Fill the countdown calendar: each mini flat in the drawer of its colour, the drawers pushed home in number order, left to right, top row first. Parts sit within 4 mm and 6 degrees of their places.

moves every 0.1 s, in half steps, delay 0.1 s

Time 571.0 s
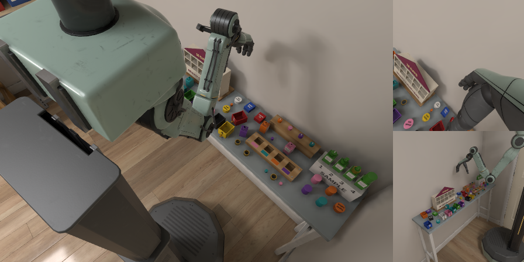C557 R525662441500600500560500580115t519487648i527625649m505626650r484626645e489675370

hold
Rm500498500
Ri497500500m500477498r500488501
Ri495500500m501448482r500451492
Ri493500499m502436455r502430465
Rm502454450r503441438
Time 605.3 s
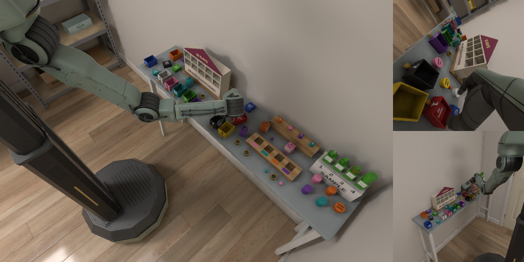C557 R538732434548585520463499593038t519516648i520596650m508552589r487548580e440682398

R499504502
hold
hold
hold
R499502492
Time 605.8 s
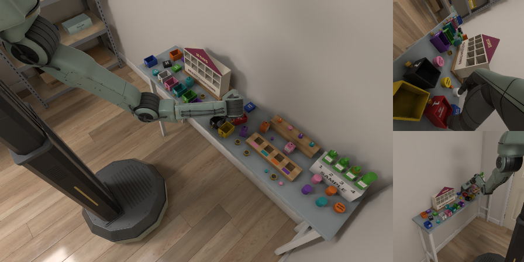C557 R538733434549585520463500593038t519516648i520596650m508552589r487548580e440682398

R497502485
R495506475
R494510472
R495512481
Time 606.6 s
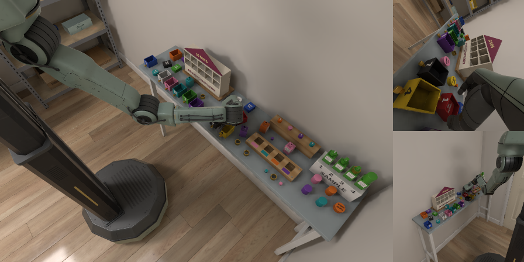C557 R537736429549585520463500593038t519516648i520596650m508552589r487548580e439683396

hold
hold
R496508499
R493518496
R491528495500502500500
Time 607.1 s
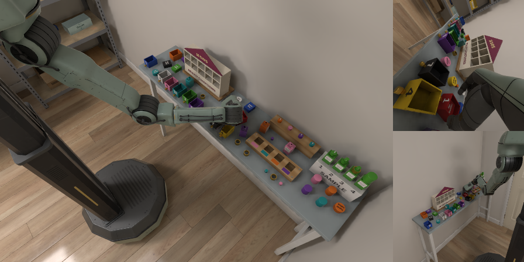C557 R537737429549585520463500593038t519516648i520596650m508552589r487548580e438683396

R493530496
R496524499
R500516500
hold
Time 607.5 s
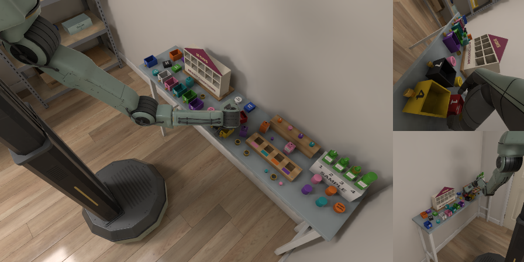C557 R536743428549585519464500593038t519516648i520596650m508552589r487548580e437685395

hold
hold
Rt500504500i500497500
Rt500505500i500495500
hold
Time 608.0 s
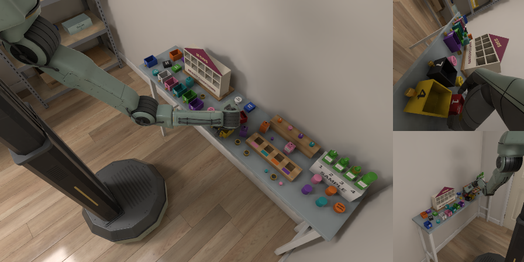C557 R536743428549585519464500593038t519517648i520595650m508552589r487548580e437684395

Rt500504500i500495500
Rt500503500i500495500
Rt500503500
Rt500501500i500498500
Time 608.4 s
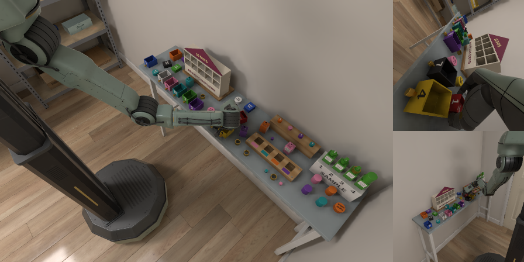C557 R536743428549585519464500593030t519522648i520589650m508552589r487548580e437684395

Rt501507499i501493499m500500498r500501498
Rt501513498i501488498m500500496r500500496
Rt501515497i501486497
R498500499500500497500t501516497i502485497m500500496r500500496
R497496500502500494500t501515498m500500496r500500497
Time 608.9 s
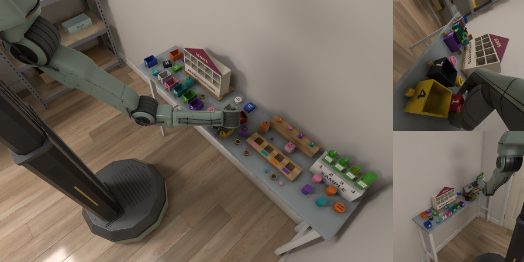C557 R536743428550585519464500593027t520524648i519587650m508552586r487548576e437684395

R497490500502500494500i502485497m500500496r500500497
R500480500m500500496r500501497
R491468508501498498500
R474456522500496500500m500500496r500501497
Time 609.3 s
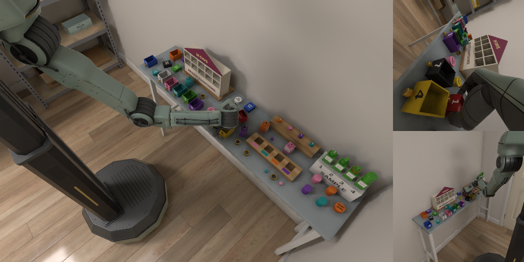C557 R535740428552583520464500593027t520524649i519587650m508552580r487549572e435686395

R451452540500494500500
R433454556500492500500m500501497r500501497
R421462564500490500500
R418468565502490501500
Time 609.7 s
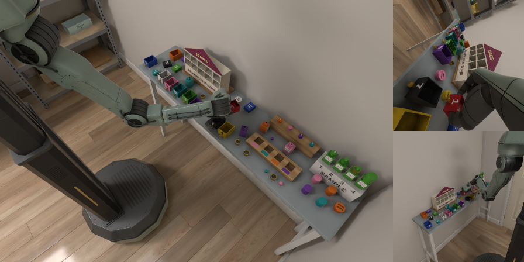C557 R524730438552583522460501591027t520524649i519587650m508553577r487550569e427692399

R415472565502490501500m500501499r500501499
R417476566502490501500
R419478570502490501500
R422478576500490503500
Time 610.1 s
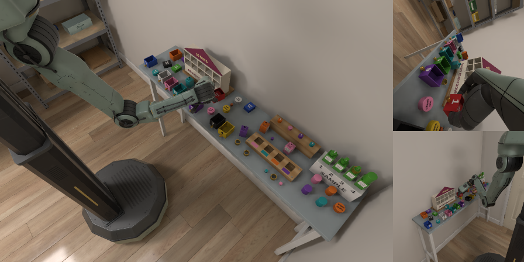C557 R505724452550583526453500589028t520524649i519587650m508554576r486551567e415699403

R427480580502490501500
R431480583502488501500
R434482583502488501500
R437480586502490501500
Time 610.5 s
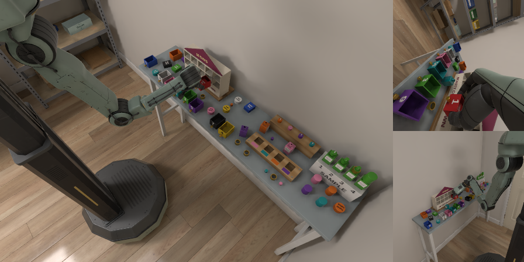C557 R489720470547583529447500585028t520524649i519587650m508554576r486551567e406702408

R434480586502490501500
R433478582502490501500
R432480579502490501500
R433482575500490500500
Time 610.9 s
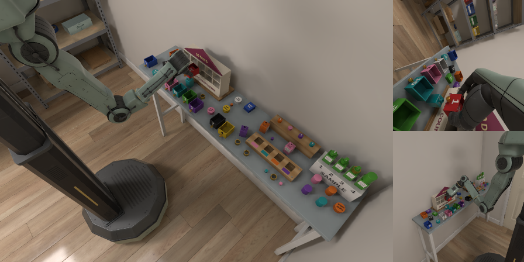C557 R474715488545583533441500581028t520524649i519587650m508554576r486551567e402703413

R442486564500490500500
R455490554502492501500
R474492541
R491494526502496501500t500515497
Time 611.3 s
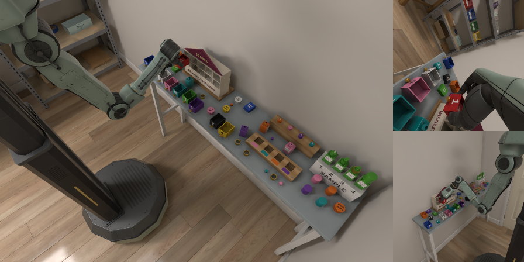C557 R463713502543584535436500577028t520524649i519587650m508554576r486551567e399703418

R500496516
hold
hold
hold
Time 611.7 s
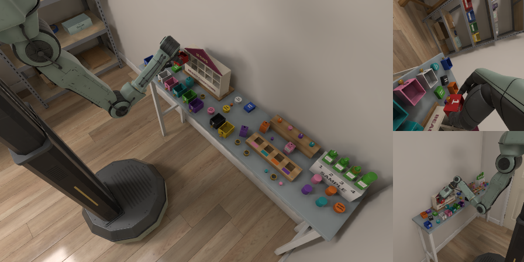C557 R462712505542584536435500576027t519524648i519587650m508554576r486551567e400702420

hold
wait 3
R503502503501500498500
R509504505503500497500
R512504507
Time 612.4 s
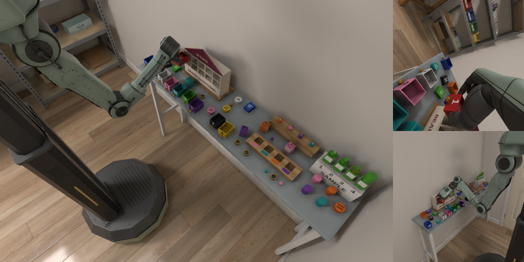C557 R463712505542583536435499576027t519524648i519587650m508554576r486551567e400702420

R515502510501500498500
R512500510
R508498506
R503498503
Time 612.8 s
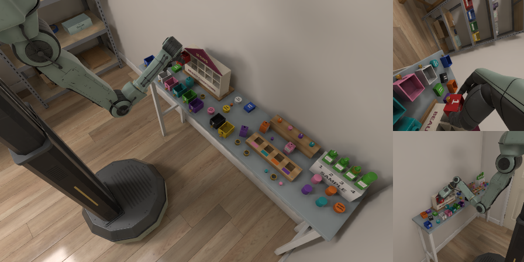C557 R466713507543582537435499576027t519524648i519587650m508554576r486551567e401702421

hold
R500500500
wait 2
R508500506499498502500
R515498513
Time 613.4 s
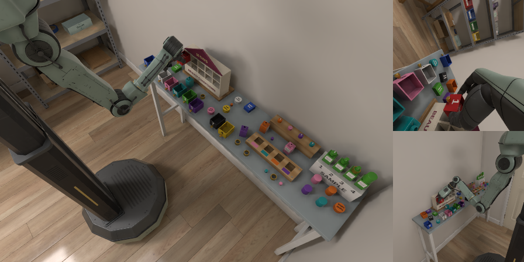C557 R466713507543582537435500576027t519524648i519587650m508554576r486551567e402701421

R523498519499500502500
R525498523496500502500
R519498518
R512498510
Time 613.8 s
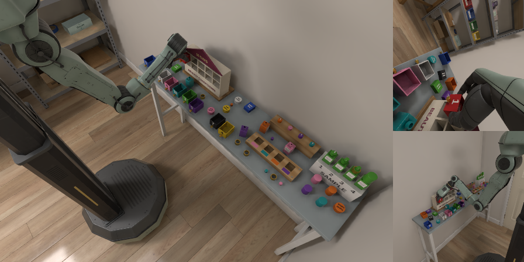C557 R471713512541584535435500576027t519524648i519587650m508554576r486551567e408698426

hold
hold
R500498500
hold
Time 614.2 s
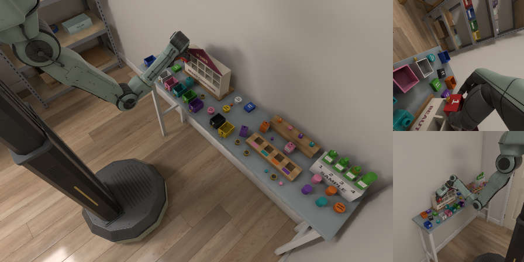C557 R472712512541584535435500576027t519524648i519587650m508554576r486551567e408698426

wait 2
R500500500t500507499i501492499
R502500501t501500500i500499500
Rt500499500i500501500
hold
Rt499500500i500501500
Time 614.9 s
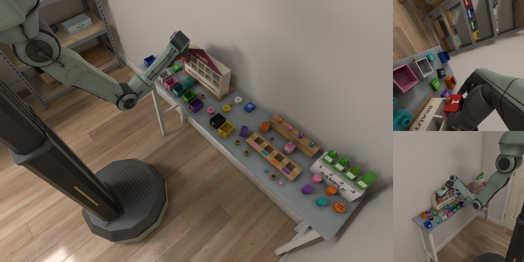C557 R472712513541584535435500576030t519522649i519589650m508554576r486551567e409698426

R498500499t500499500i500501500
R491500492t500495500i500505500m500500501r500500501
R482498488t500494500i500507500m500499506r500498506
R469496487500498500500t500496500i500505500m500499507r500499506
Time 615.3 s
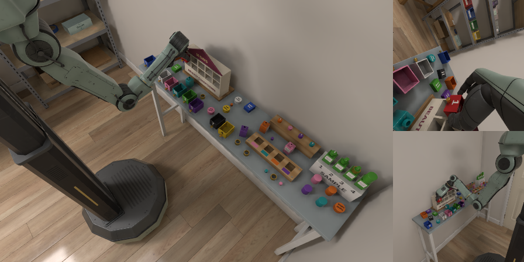C557 R471712512541584535435500576035t519519649i519592650m508554576r486551568e408698426

R458496494499494502500m500500507r500499506
R460498511499490502500m500500507r500499506
R467500525499490502500m500499506r500499506
R477502528499492502500m500499505r500499504
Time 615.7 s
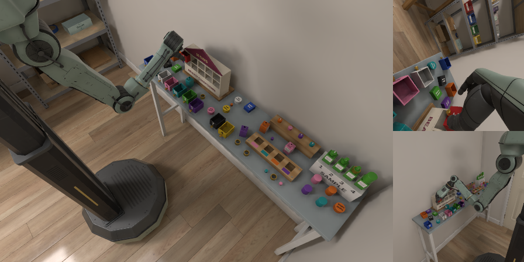C557 R463712512539584537431500572039t519516649i519596650m508553586r487549577e404700425

R487502525499492502500
R499500520
R510500513
R514502511
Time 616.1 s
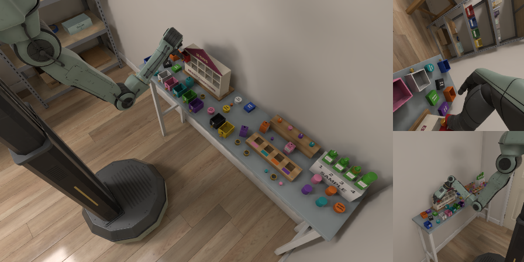C557 R461712517537585538428501569038t519516649i519596650m508552589r487548579e405698428

R514500511
R514500511
R512500510
R511500509
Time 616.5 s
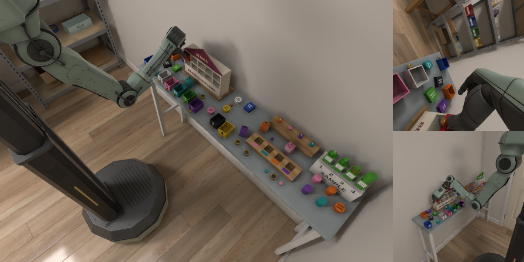C557 R464712520537585538428500569038t519517649i519596650m508552589r487548579e408697430

R511500509
R509500508
R506500505
hold
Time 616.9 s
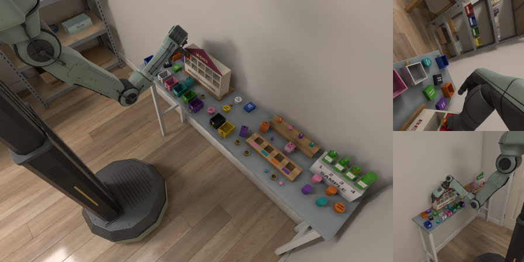C557 R466712521537585538428500569038t520516649i519596650m508552589r487548579e410696431

hold
R495496493t499502500i500498500
R490488484t499500500i500499500
R497470469500504503500t501505500i501495500m500500499
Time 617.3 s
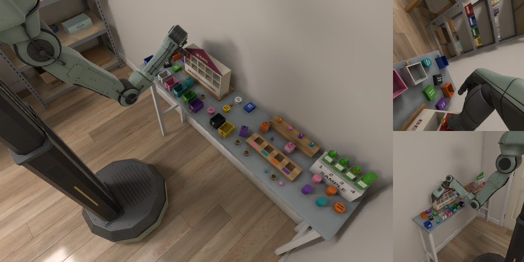C557 R465712521537585538428500569037t519517649i519595650m508552589r487548579e409696431

R508454455499510504500t501510499i501490499m500500497r500500497
R529440449497514503500t500502500i500498500m499500500r500500501
R548432449496516505500t500502500i500498500m500500501r500500501
R560432449498518506500t500497501i500503501m500500502
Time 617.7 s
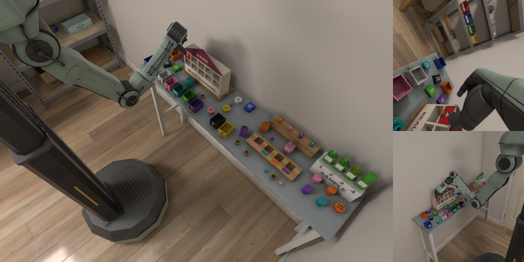C557 R469701511538586534434499575029t520523648i520589650m508552588r487548579e411696429

R568438449498518506500t500499500
R572444448498518506500
R577448447498518506500
R580460447496520507500
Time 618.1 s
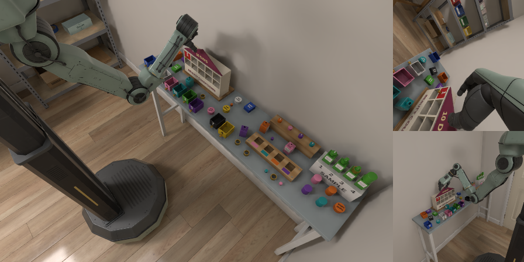C557 R486686498538588528446497584031t520521649i520591650m508552589r487548579e426688428

R583474447496520507500
R587490448498520506500
R589502446499520504500
R586516446497520503500
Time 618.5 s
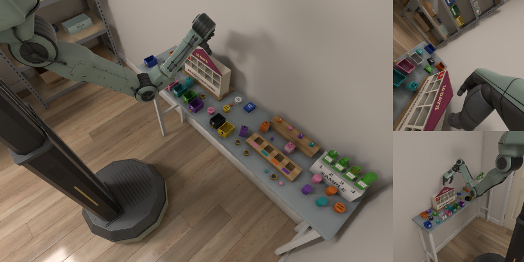C557 R503683487537591521458496591031t520521649i520591650m508552589r487548579e434683425

R584526448496518505500
R583536449498518506500
R580544450498518506500
R575554453498518506500
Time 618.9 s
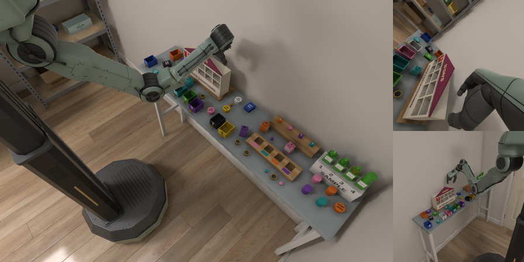C557 R521690475534593515471496596031t520521649i520591650m508552589r487548579e442678420

R573558456497520503500
R566570458497520503500
R558578465496520505500
R544588474496522505500
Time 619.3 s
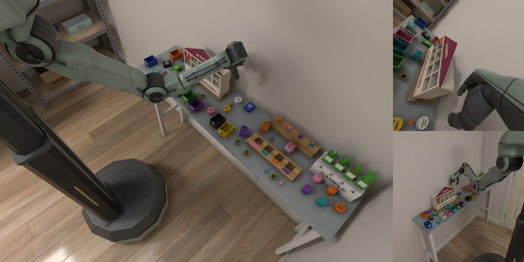C557 R537704465531595508485496599031t520521649i520591650m508552589r487548579e447674415

R534594484496522505500
R522596492496520505500
R511588499497518503500
R504574501496514502500
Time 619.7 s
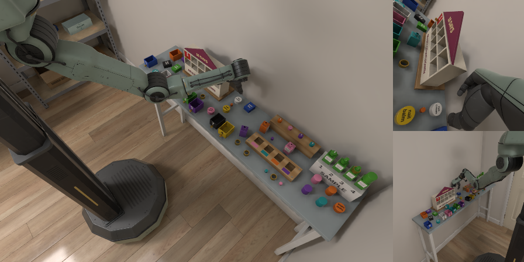C557 R543724462526596501501499600031t520521649i520591650m508552589r487548579e449672414

R500560503497510500500
R499540504
R497524503
R499510502
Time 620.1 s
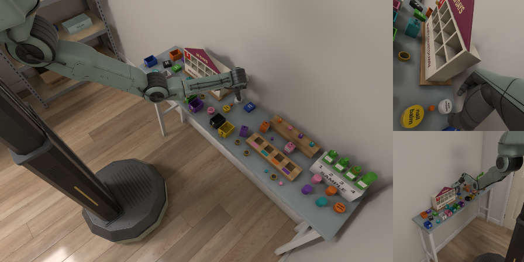C557 R544735462526597498507500600031t520521649i520591650m508552589r487548579e448673415

hold
hold
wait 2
R500508500
R500516500
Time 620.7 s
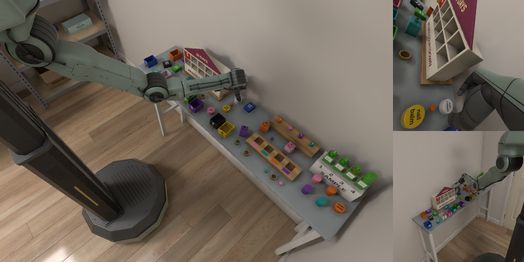C557 R543736462526597498507500600031t520521649i520591650m508552589r487548579e448673415

R500526500
R500534500
R500534500
R500526500
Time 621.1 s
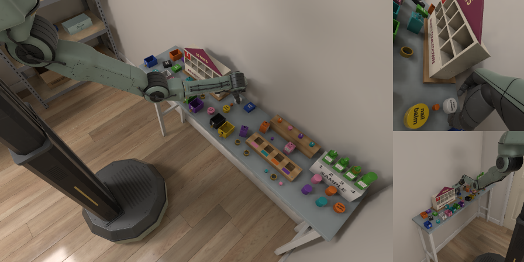C557 R543741462526597498507500600031t520521649i520591650m508552589r487548579e448672415

R500518500
R500510500
R500504500
hold
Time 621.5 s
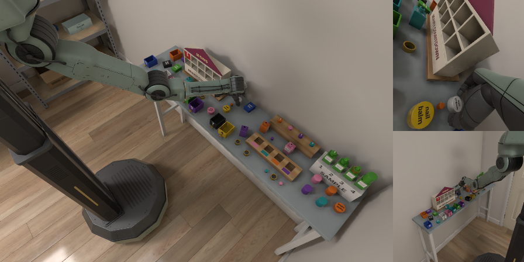C557 R544746462526597498507500600031t520521649i520591650m508552589r487548579e449671415

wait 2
Rt500504500i500496499
Rt500505500i500494499
Rt500505500i500495500
Rt500504500i500497500
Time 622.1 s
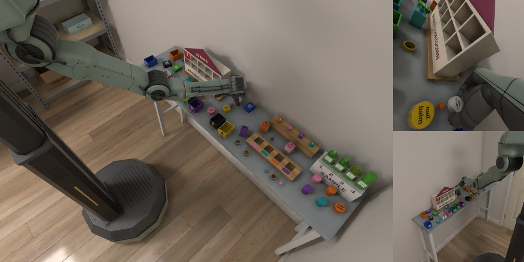C557 R544746462526597498507500600027t520524649i520588650m508552589r487548579e449671415

Rt500504500i500496500
Ri500496500
Rt500504500i500496500
Rt500501500i500499500
Rt500505499i500496499m500500498r500500498
Rt500509498i501492498m500500496r500500496
R500494500i501491498
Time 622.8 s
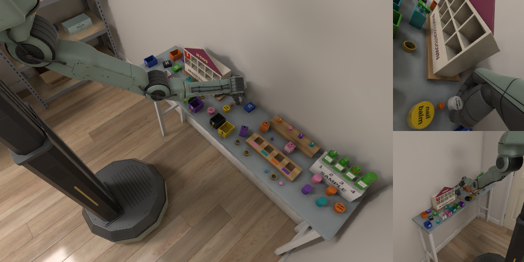C557 R544746462526597498507500600019t520529649i520583650m508552588r487548578e449671415

R500482500t500510498i501490498m500500496r500500496
R495466496m500500496r500500497
R489450485500498500500t501509498m500500496r500500497
R473452470503494500500m500500496r500501497
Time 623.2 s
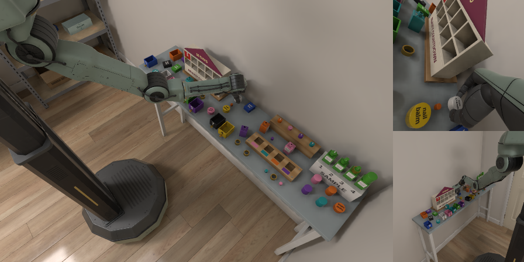C557 R542739460526596498506500600018t519530648i520582650m508553582r487548573e447674414

R451472452503490500500
R434488445503488500500m500500496r500501497
R419494457503486500500
R409494475503484500500m500501497r500501497
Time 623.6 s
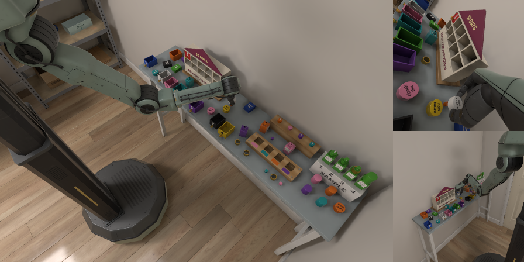C557 R532734452527596503499498600018t520530648i520582650m508553578r487550570e438683409

R402494502502482501500
R399492525500482500500
R403494542500482500500m500501499r500501499
R407496553499480502500
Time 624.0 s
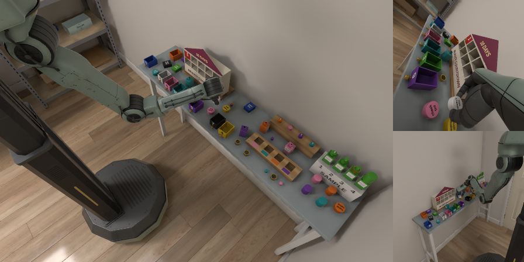C557 R510733453528596507486497599018t520530648i520582650m508554576r487551568e422695407

R411496561499480502500
R414496566499482502500
R417496569500482503500
R417496569500482503500
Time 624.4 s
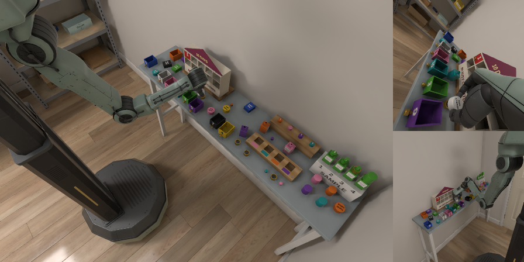C557 R491731467527596510473498596019t520530648i520582650m508554576r487551567e411700410

R417494569499484502500
R419494570499484502500
R419492570500482503500
R419494570500482503500
